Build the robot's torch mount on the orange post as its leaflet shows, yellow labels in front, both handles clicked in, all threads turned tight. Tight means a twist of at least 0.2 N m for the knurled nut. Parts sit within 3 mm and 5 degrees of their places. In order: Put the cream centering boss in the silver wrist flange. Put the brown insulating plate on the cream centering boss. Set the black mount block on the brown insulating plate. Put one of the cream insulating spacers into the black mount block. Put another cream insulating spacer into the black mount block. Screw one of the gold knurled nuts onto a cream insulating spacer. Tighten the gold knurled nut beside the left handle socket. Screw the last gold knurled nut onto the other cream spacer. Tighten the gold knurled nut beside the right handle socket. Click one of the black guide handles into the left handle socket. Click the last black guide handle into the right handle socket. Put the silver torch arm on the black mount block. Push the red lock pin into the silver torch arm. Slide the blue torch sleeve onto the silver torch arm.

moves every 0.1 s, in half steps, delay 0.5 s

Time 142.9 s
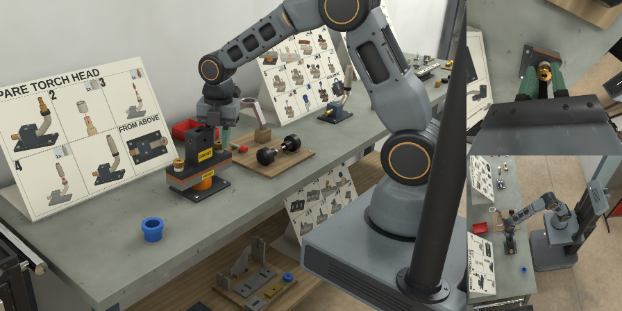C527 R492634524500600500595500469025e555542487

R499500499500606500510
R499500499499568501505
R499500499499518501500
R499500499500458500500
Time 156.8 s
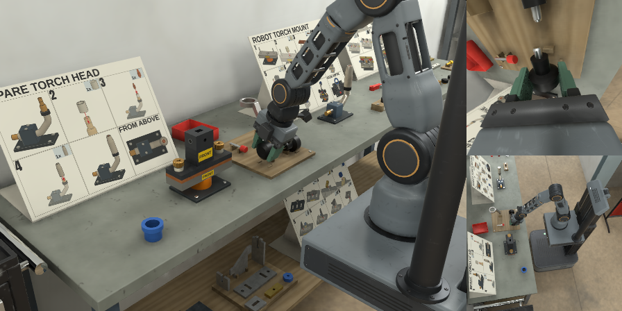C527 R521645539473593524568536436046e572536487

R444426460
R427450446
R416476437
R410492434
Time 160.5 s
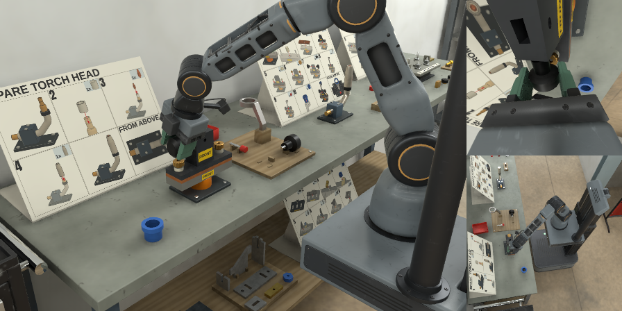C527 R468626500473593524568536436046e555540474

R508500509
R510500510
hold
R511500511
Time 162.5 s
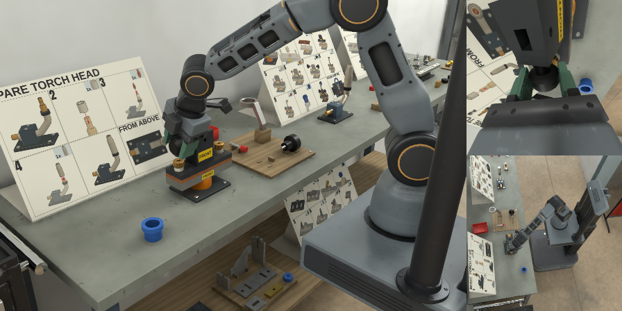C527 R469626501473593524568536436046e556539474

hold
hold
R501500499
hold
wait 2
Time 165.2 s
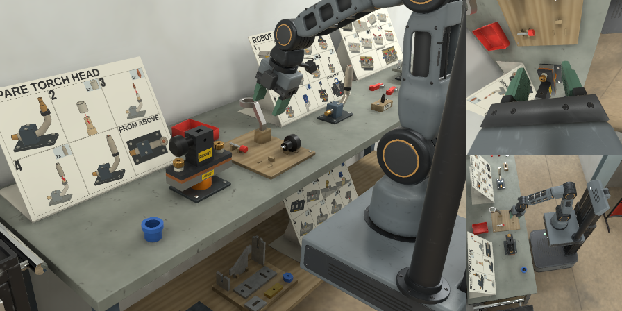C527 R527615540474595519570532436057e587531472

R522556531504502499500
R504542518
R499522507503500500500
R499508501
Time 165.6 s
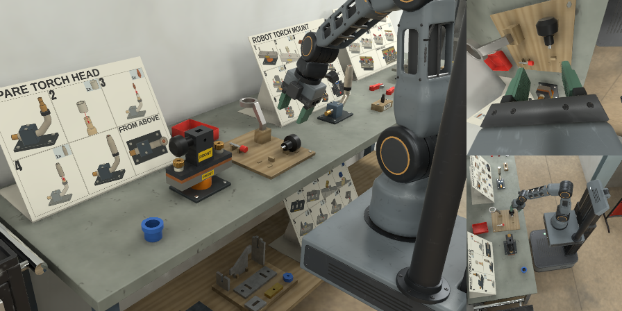C527 R541626551474594521569533436057e585532478

hold
hold
hold
hold
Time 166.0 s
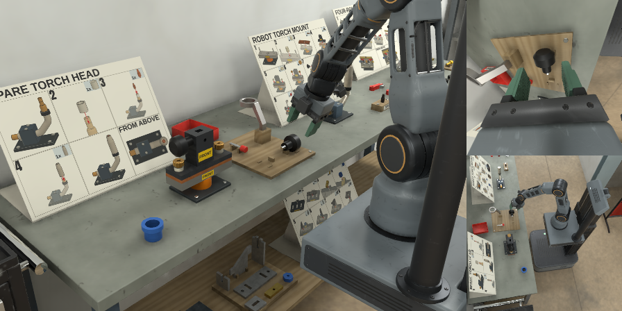C527 R546637558474593524569536437057e582534488

hold
R491514503
R484532504
R480548508
R483550511
R486542511
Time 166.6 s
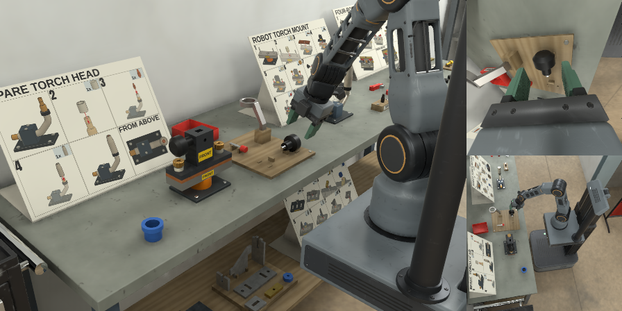C527 R546638558473593525569536437057e582534488

R491530508
R496516504500500500500
hold
hold
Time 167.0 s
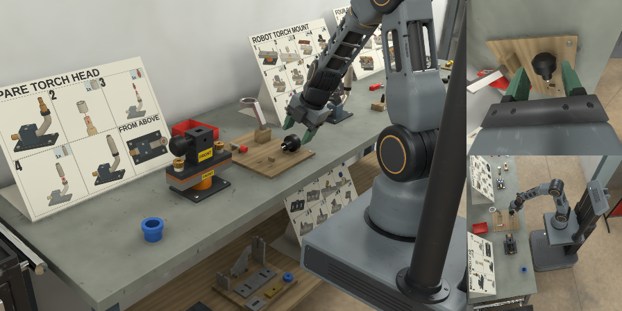C527 R543646559474593524569536437057e578537496

R501500499500500500460
R501500499500500500460
R500500500500500500460
hold
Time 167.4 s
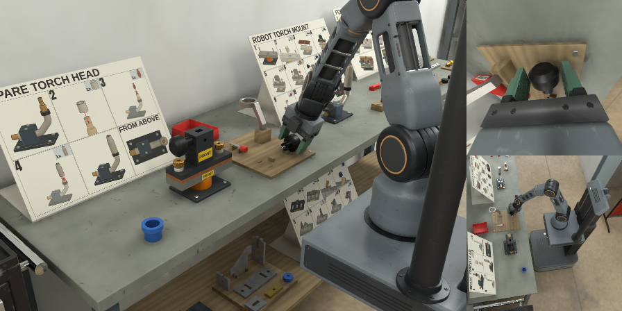C527 R541651561474593525569536437057e576539500

hold
R500500500500500500460
R500500500500500500490
R500500500500500500490
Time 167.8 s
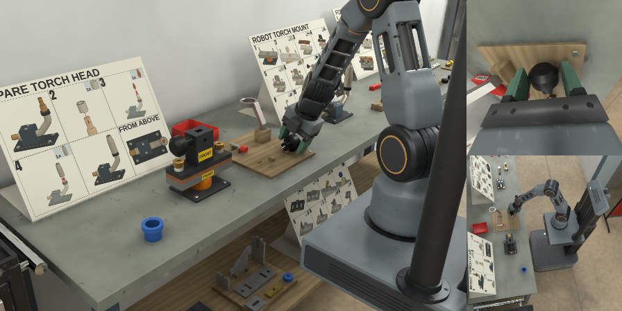C527 R541651561474593525569536437057e576539500

R500500500500500500490
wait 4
R500478500
R496456499
R480434488
R463422477
R454414470
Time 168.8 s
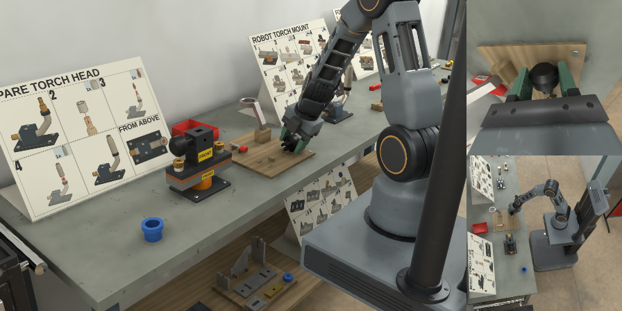C527 R541651561474593524569536437046e576539500

R447414466
R434426458
R423442450
R414466444
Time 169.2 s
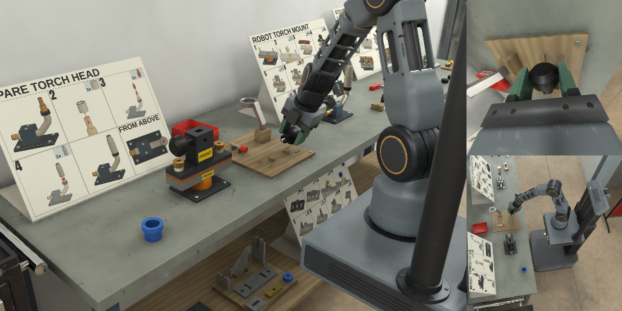C527 R539641559474593525569536437046e579535490

R410486440500500503500
R409498438
R410502440
R419508443
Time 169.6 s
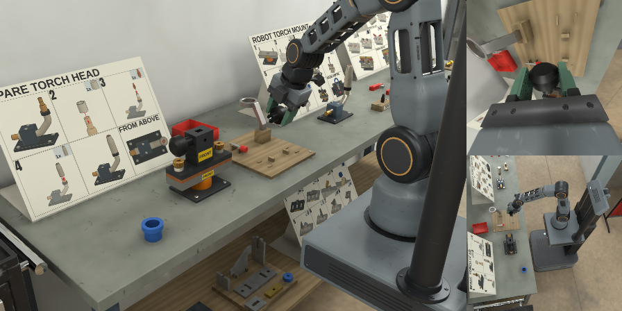C527 R526624551474593525569536437046e581532479

R431514450
R451520464499500501500
R473522479
R490516490
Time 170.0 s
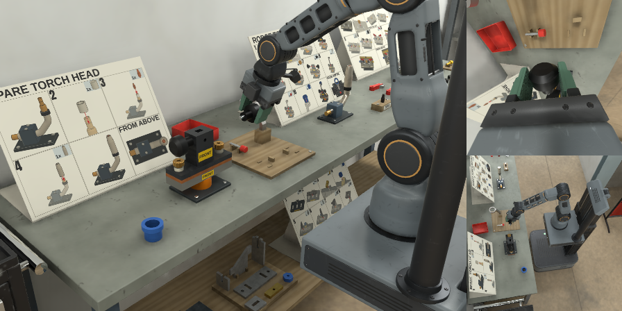C527 R508621538474593525569536437046e576533478

hold
hold
hold
hold
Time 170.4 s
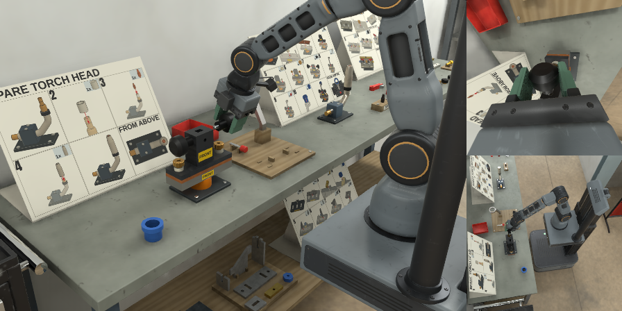C527 R495624529474593525568536437046e570534479

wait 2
R497500500
R494500497501502499500
R493500496
R492500494501500499500
R494500494
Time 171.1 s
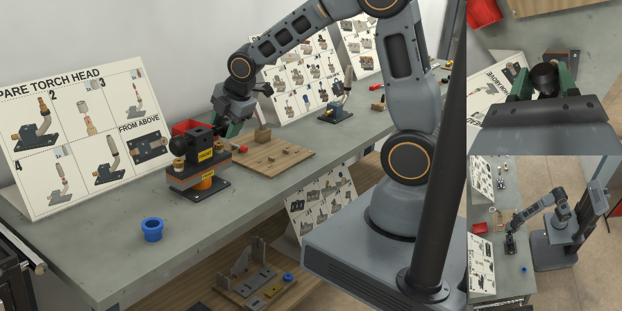C527 R495626528474593525568536437046e570535479

R494500494
R494500494
R493500493
R490500493
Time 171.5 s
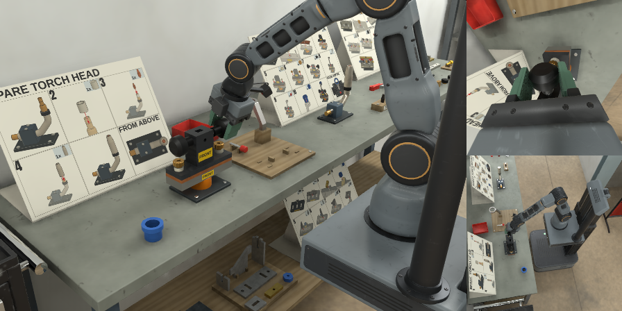C527 R493626527475593526568536436046e569535479

R492500494
R494500497
R494500497
R492500494
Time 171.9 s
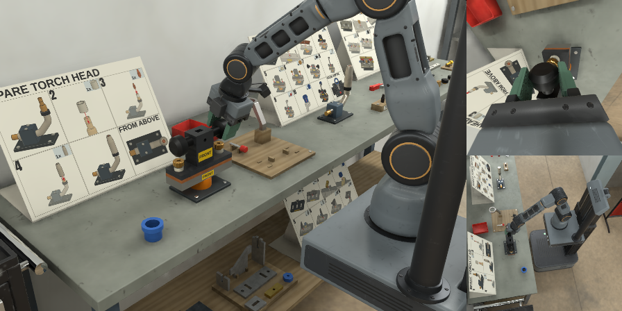C527 R493626526475593526568536437046e568535479

R490500493
R490500493
R489500491
R490500490
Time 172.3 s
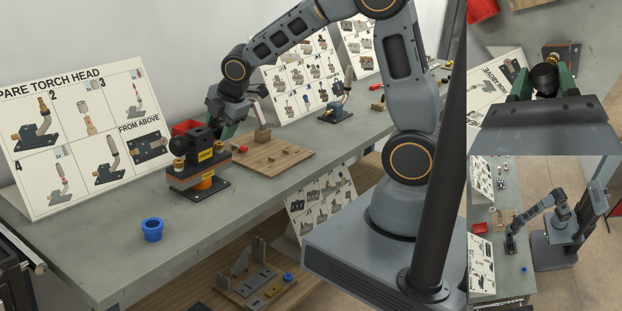C527 R492626525475593526568536437046e568535479

hold
R489500491
hold
hold
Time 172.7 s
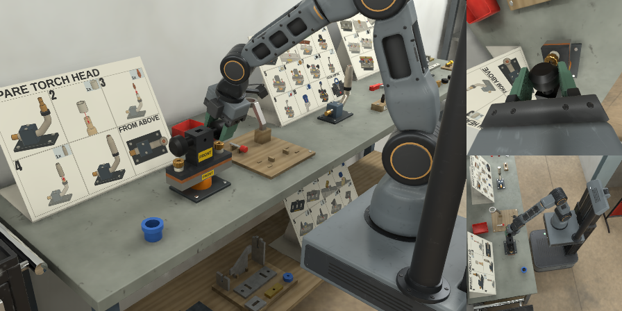C527 R491626524475593526568536437046e568535478

R492500494
R494500497
R500500500
R503500503
hold
R501500501
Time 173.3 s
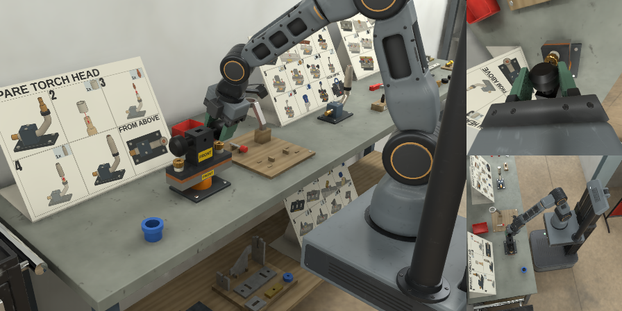C527 R491626524475593526568536437046e567535478

R503500503
hold
hold
R501500501 B500500500
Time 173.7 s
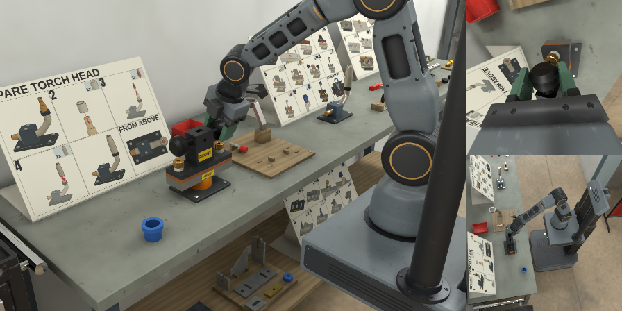C527 R491626525475593526569536437046e568535478

hold
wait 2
R500500500
hold
hold
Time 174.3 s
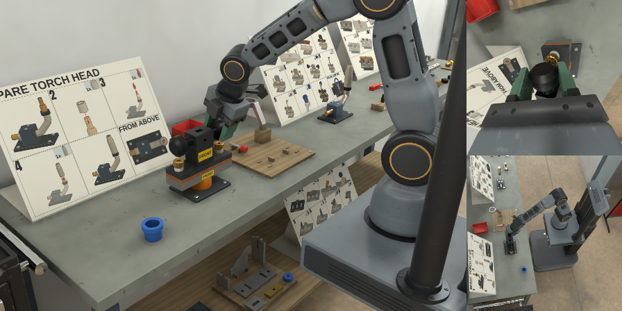C527 R491626525475593526569536437046e568535478

hold
R500500500500500500511
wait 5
R506482494
R513462493501496499474
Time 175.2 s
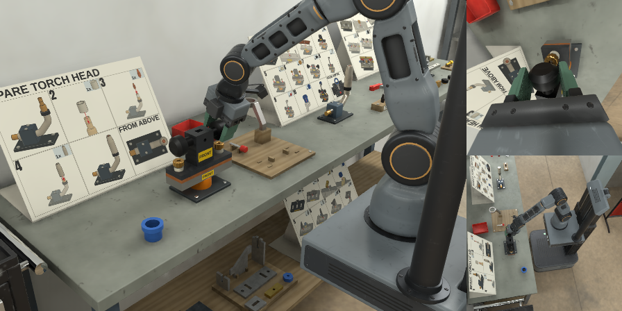C527 R491626525475593526569536437054e568535478

R524444505506484497500
R532438524509470492500
R542438549513456487500
R547444566516448485500
R553456577517442483500
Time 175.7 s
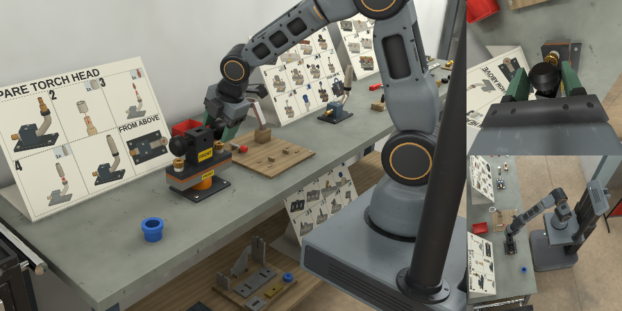C527 R491625524475593526569536437057e569535478

R557470581519438482500
R557484584519436482500
R560496584519434482500
R558512586520434480500
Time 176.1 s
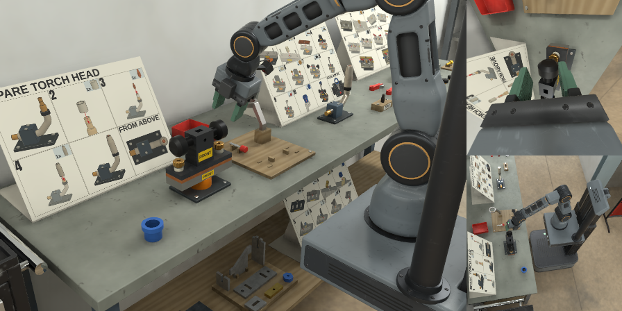C527 R498612529474593526582536454043e577532475

R557526581521436482500
R553540577520438483500
R550552571519442482500
R536558560517448483500
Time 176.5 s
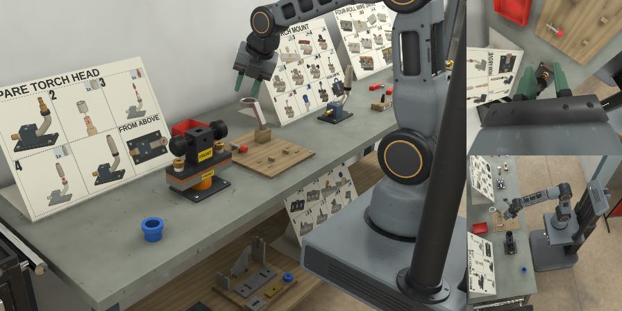C527 R509605545473593526596528499031e580532477

R521556547514458489500
R507546530510474493500
R498534516506486494500
R497518506
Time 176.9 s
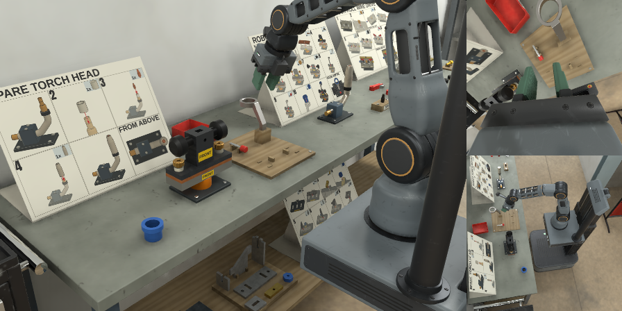C527 R521610563472592526588514546031e579534484

R499506501
hold
hold
hold
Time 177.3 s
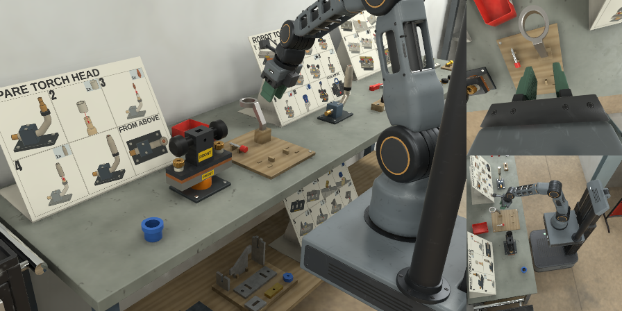C527 R526621573471592526570501571031e576537494

hold
hold
R491514503
R483530505
R477546508499500501500
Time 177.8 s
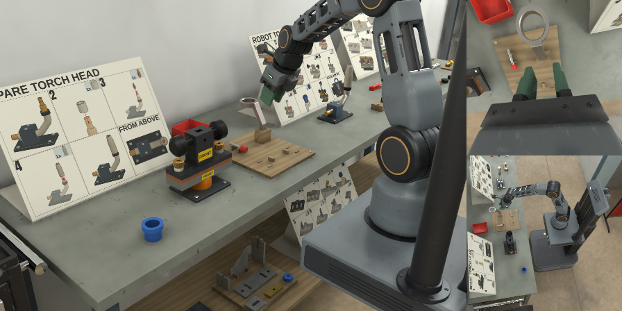C527 R526623574472592527568499573031e575538495

R477552511
R480554514
R483552514
R489542511
R491528508
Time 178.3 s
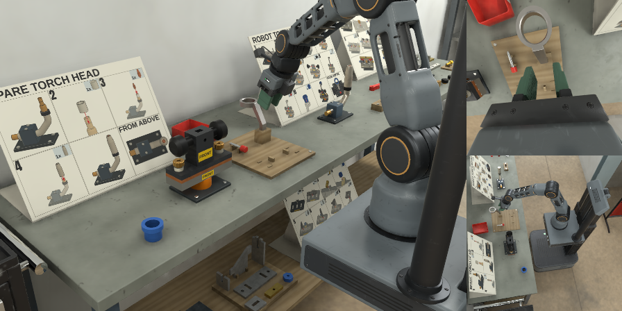C527 R523629575472592526568500573031e573540499

R496512504
R499504501
hold
R500500500500500500469
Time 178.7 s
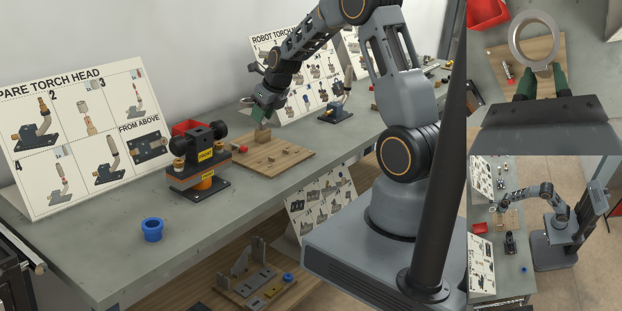C527 R519639578472592526568500573031e569544504

hold
hold
hold
hold
hold
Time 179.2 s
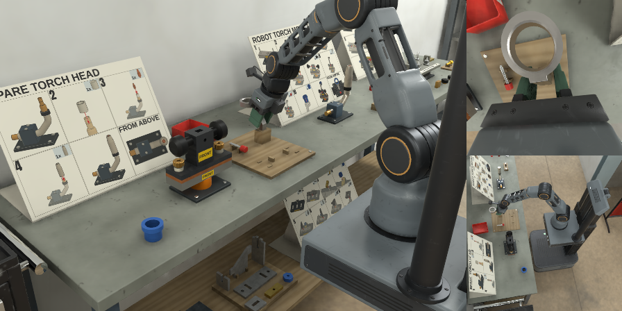C527 R519641579471592526568500573031e568546506

hold
hold
hold
hold
R500478500
